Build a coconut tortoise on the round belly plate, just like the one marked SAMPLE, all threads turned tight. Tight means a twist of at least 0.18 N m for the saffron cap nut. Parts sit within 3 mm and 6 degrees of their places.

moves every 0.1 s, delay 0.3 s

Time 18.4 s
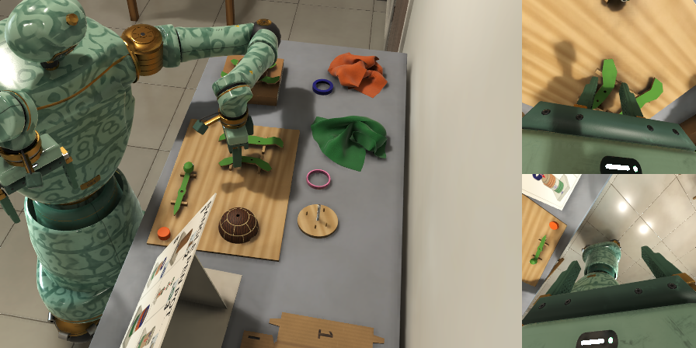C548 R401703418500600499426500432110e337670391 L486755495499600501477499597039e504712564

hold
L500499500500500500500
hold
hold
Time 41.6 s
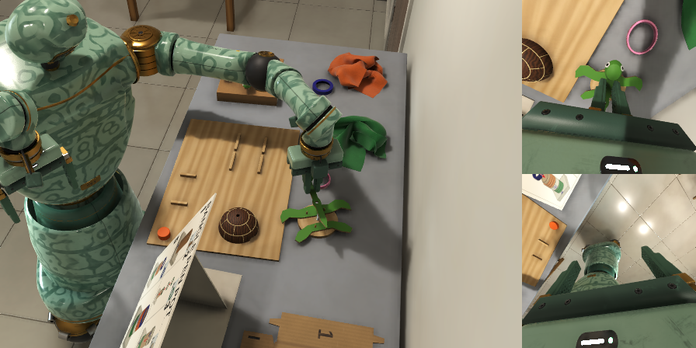C548 R401703418500600499426500432110e337670391 L532742457499600500597501523012e505707521

L500507501
L500506500
L499503500
hold
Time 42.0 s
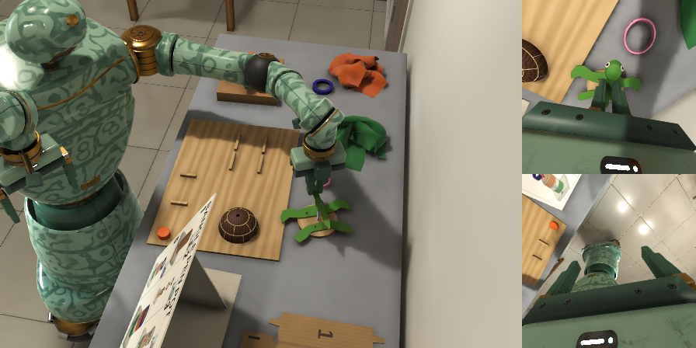C548 R401703418500600499426500432110e337670391 L533744458499600500597501523012e505709521

hold
L500500501
hold
hold
hold
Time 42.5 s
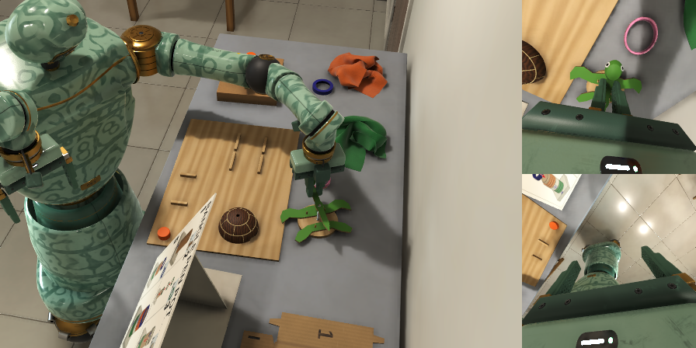C548 R401703418500600499426500432110e337670391 L533745458499600500597500523012e505709522

L499506500
L499513500
L500517501
L500518501
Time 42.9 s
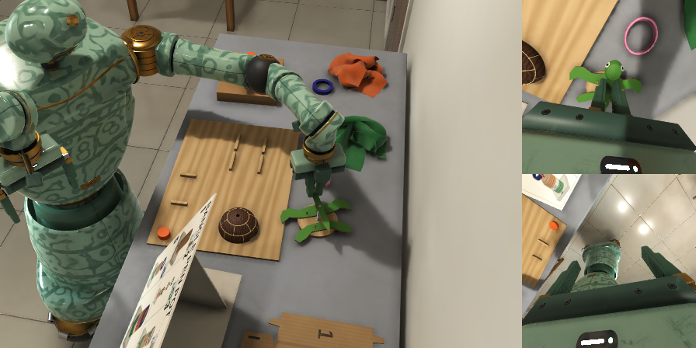C548 R401703418500600499426500432110e337670391 L533746458499600500597501523012e505710522

L500517501
L499514500500501500512
L499508500
hold
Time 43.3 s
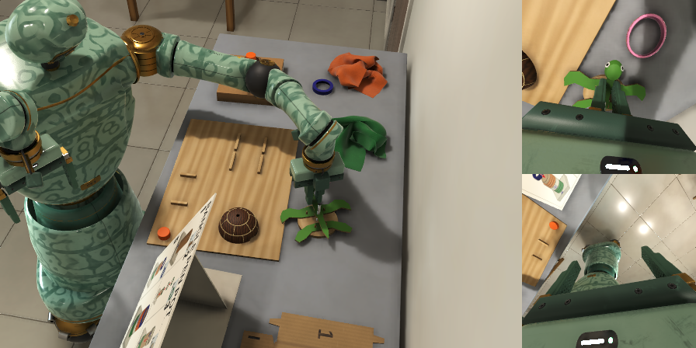C548 R401703418500600499426500432110e337670391 L533754458499600500597501523012e504715522

hold
L500497501
L500488501
L500478500
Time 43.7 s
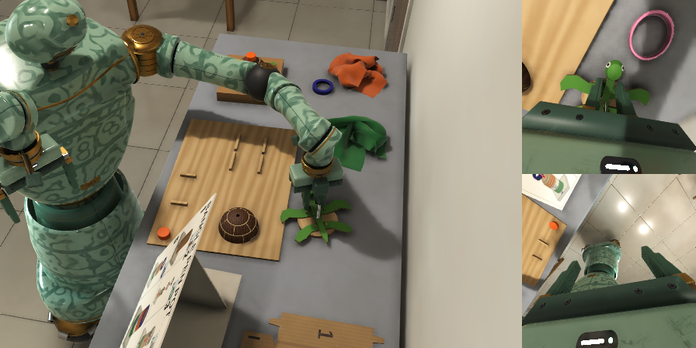C548 R401703418500600499426500432110e337670391 L533756458499600500597501523024e504716523

L499471500
L498468500500499500509
L491470498500496500500
L482475494500493500525
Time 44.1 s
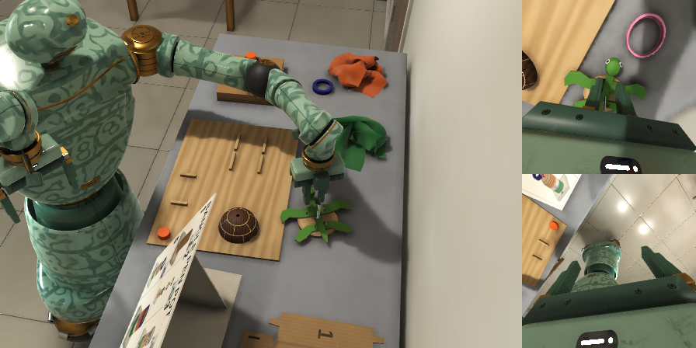C548 R401703418500600499426500432110e337670391 L533748458499600500597501523024e505712522

L470485490500489500500
L461494487500486500520
L455500486500484500500
L452503485500482501520
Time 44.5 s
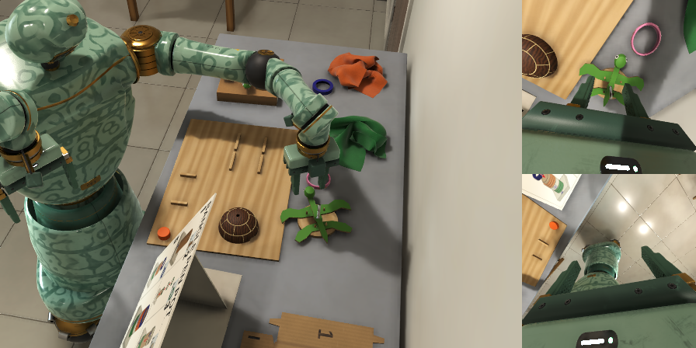C548 R401703418500600499426500432110e337670391 L523738454500600500594500535065e505705521

L451505485500482501500
L452505485500483500513
L458504487500485500500
L464503489500487501506
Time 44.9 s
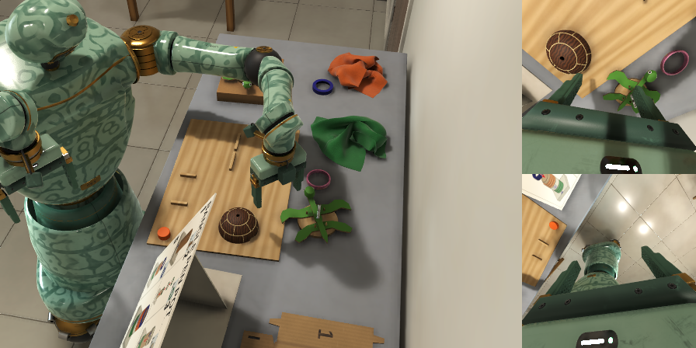C548 R401703418500600500426500432110e337670391 L506740449500600500584500555091e504702519

L473503492500491501500
L481502494500494500500
L491500497
hold
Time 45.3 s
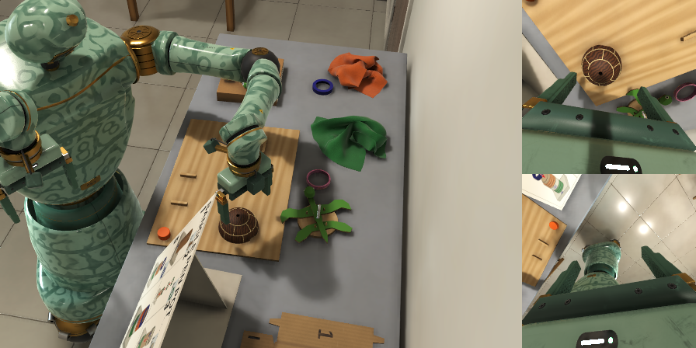C548 R401703418500600499426500432110e337670391 L491741444500600501572500569110e502700514

L499499501500500501500
hold
L500500500
hold
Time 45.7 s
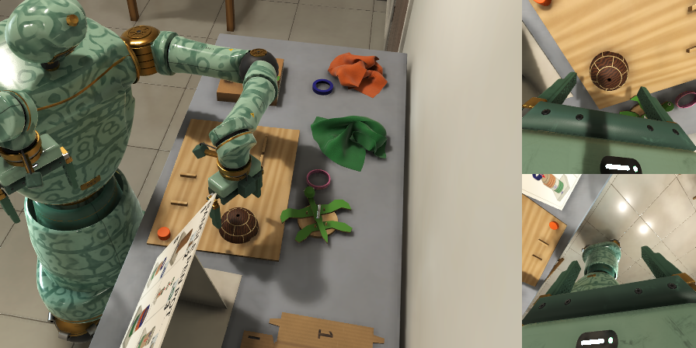C548 R401703418500600499426500432110e337670391 L489742443500600501570500571110e501699513

hold
hold
L500511501
L501522501
L501528501500499500500
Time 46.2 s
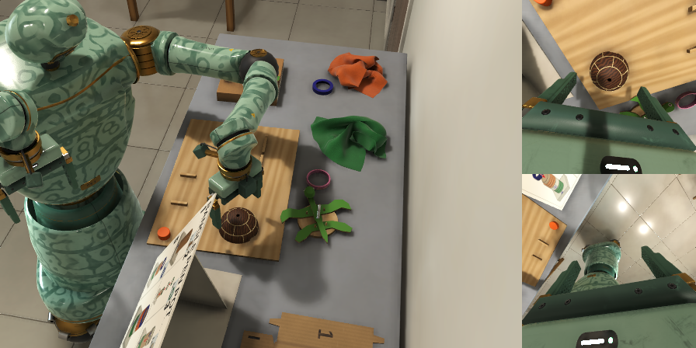C548 R401703418500600499426500432110e337670391 L489742443499600501570500571110e501699513

L500526500
L499522500
L499516500
L500509501
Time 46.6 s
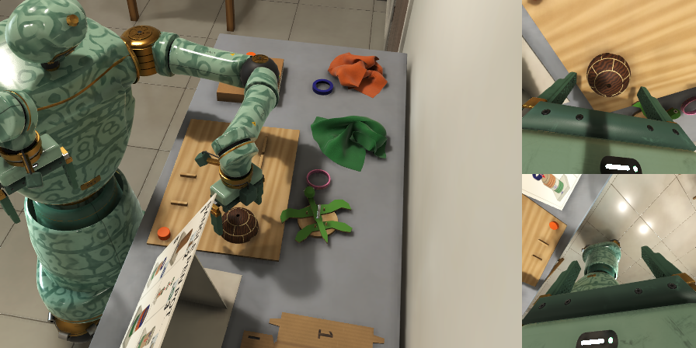C548 R401703418500600500426500432110e337670391 L489752443499600501569500572110e502706514

L500503501
hold
hold
L499499500500500500460
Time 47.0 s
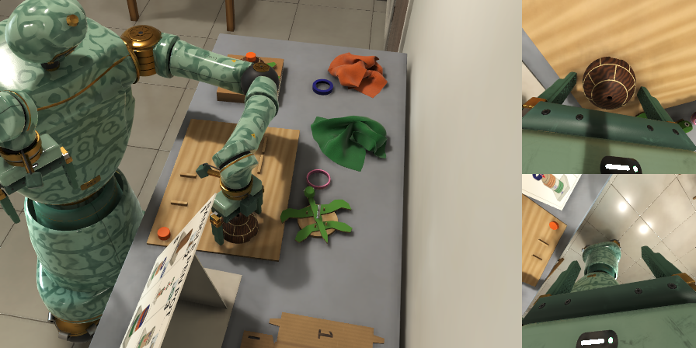C548 R401703418500600499426500432110e337670391 L489757443499600501569500572110e502710514

L500499500500500500460
L500499501500500500460
L500499501500500500490
L499499500500500500490
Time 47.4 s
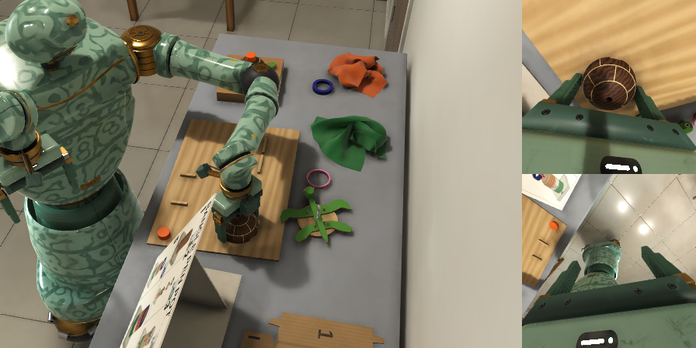C548 R401703418500600499426500432110e337670391 L489757443499600501569500572090e502710514

L499499500500500500490
hold
hold
hold
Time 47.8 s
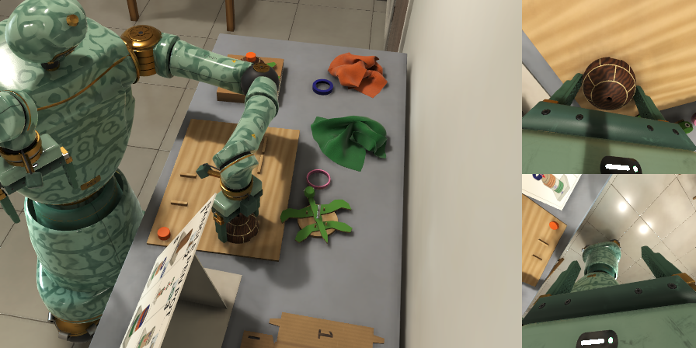C548 R401703418500600499426500432110e337670391 L489757443499600501569500572090e502710514

hold
L501489501
L504479501499502500500
L516474502499506500500
L528476503500510500500
L539479504501513499500
L543482504500516499500
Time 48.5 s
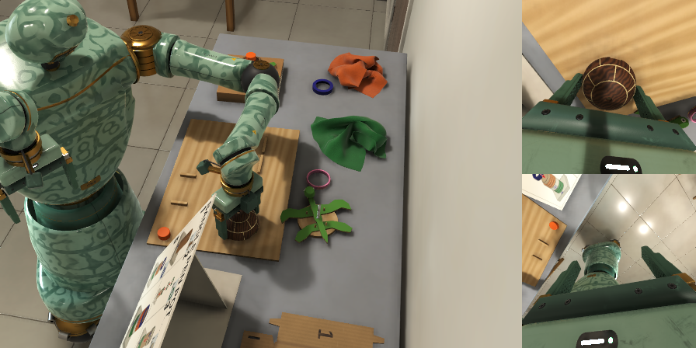C548 R401703418500600499426500432110e337670391 L492750443499600500572501569090e502706514

L546484505500517500500
L548486506500517499500
L549488505500517499500
L548491505499517499500
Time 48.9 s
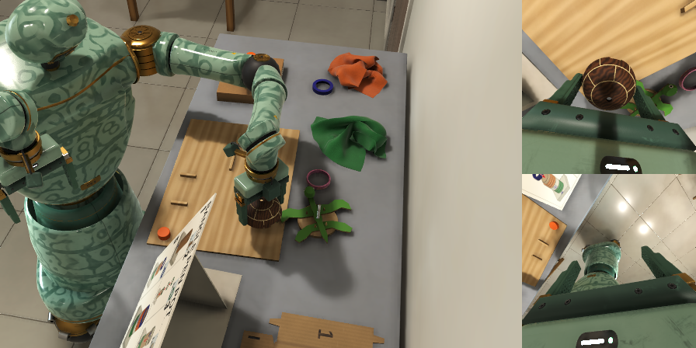C548 R401703418500600499426500432110e337670391 L507743445499600500584501554090e503704515

L542499504499516499500
L535508504500513498500
L521520503500508499500
L508528501500503499500
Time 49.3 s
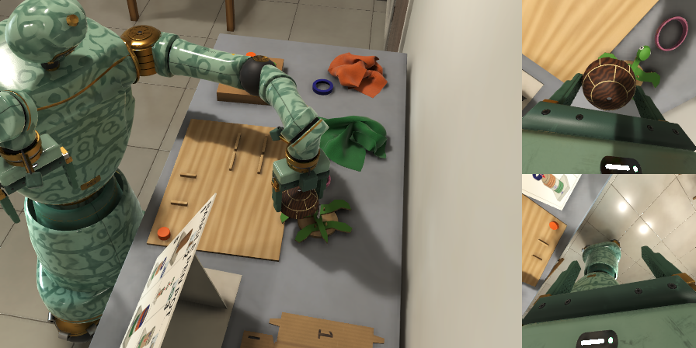C548 R401703418500600499426500432110e337670391 L529739447498600500596502529090e501704511

L501526501
L499517500
L499508500
hold
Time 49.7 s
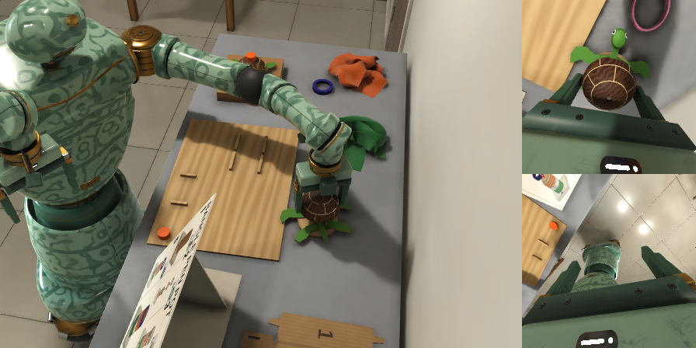C548 R401703418500600499426500432110e337670391 L535748448499600500597501522090e500710509

hold
hold
hold
L499500501
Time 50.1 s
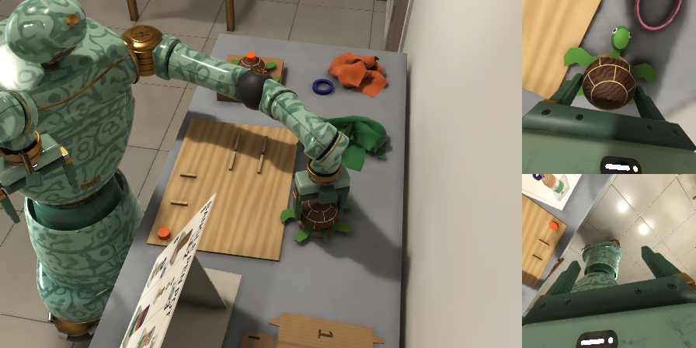C548 R401703418500600499426500432110e337670391 L535751448500600500597500523090e500711510

L499501501
L499503500
L500505500
L500506501
L499506501
L499505500
